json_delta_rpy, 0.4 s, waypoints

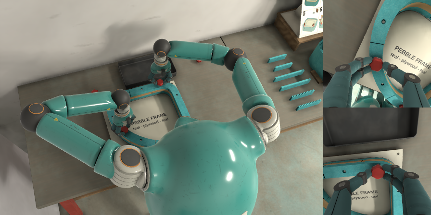R 498 -42 97, 0 0 -100, -6 -100 0, 22, tips 0 -20 145, 12 19 146, -12 20 146. L 312 183 99, 0 -1 -100, 44 -90 0, 22, tips 0 20 145, 12 -19 146, -12 -19 146. Base. Camera -313 289 1325, 47 -20 -86, -33 -94 4

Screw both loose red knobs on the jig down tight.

{"right": {"position": {"x": 1.4, "y": -1.3, "z": -0.1}, "rotation": {"roll": -0.1, "pitch": -0.1, "yaw": -52.8}, "grip": 0.06, "thumb": {"thumb_x": 0.0, "thumb_y": 20.9, "thumb_z": -9.0}, "index": {"index_x": 0.0, "index_y": -16.6, "index_z": -5.9}, "middle": {"middle_x": 0.0, "middle_y": -16.6, "middle_z": -5.8}}, "left": {"position": {"x": -1.6, "y": 0.0, "z": 0.0}, "rotation": {"roll": 0.3, "pitch": -0.5, "yaw": -53.4}, "grip": 0.06, "thumb": {"thumb_x": 0.0, "thumb_y": -20.4, "thumb_z": -9.0}, "index": {"index_x": 0.0, "index_y": 15.7, "index_z": -6.0}, "middle": {"middle_x": 0.0, "middle_y": 16.8, "middle_z": -6.0}}, "base": {"forward": 0.0, "left": 0.2, "turn_left": 0.0}}
